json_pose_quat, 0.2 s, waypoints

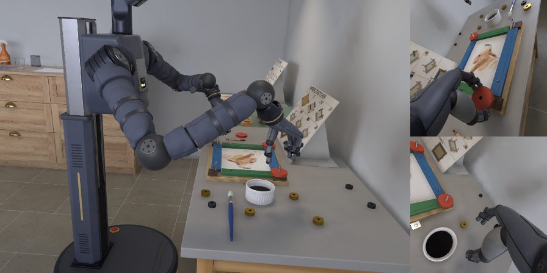R 601 -301 154, 1 0 -100, 86 50 1, 68, tips 15 5 124, 24 89 125, 7 88 125, -10 40 66, -21 39 59. L 415 153 90, 0 1 -100, -72 70 1, 51, tips 15 -13 124, 24 -79 125, 7 -79 125, -10 -43 56, -22 -42 51. Base. Camera 420 -1220 501, -5 95 -31, 100 6 4
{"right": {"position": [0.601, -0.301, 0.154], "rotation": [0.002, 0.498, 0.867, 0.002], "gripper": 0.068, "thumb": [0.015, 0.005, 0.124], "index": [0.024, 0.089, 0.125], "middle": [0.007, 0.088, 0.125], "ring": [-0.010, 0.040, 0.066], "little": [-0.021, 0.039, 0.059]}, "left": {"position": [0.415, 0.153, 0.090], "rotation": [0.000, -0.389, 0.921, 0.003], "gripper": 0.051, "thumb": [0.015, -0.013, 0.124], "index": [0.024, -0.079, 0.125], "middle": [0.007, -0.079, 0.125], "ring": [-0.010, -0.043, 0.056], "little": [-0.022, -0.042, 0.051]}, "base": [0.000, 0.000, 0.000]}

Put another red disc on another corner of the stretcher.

{"left": {"position": [0.411, 0.144, 0.085], "rotation": [0.001, -0.382, 0.924, 0.003], "gripper": 0.036, "thumb": [0.016, -0.029, 0.122], "index": [0.024, -0.071, 0.124], "middle": [0.006, -0.071, 0.123]}}
